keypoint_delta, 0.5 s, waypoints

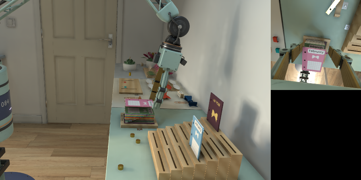R 110 358 1001, -21 98 -1, 6 0 -100, 100. Base. Camera 466, 2 30 95, 100 -6 0

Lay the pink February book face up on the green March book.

R500523500501500489500500511 B500500500
